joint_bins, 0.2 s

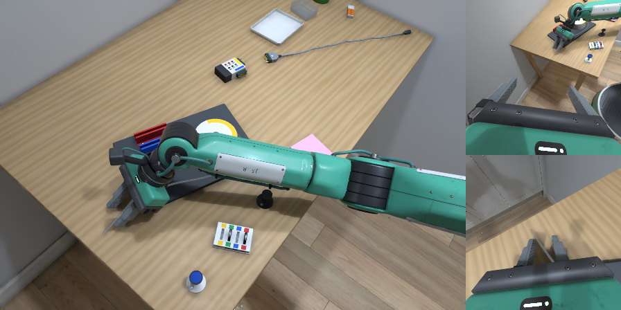R joints 51 4 -46 62 -118 62 -39, 737 94 20, 22 66 -72, 95 -31 1, 36. L joints 13 58 17 119 88 -82 138, 533 404 279, 58 -51 -63, -80 -48 -36, 110. Torso joints 612. Camera 387 200 705, 34 -46 -82, -73 -68 8

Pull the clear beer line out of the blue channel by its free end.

130 130 128 134 128 132 133 84 128 128 128 128 128 128 128 255 128
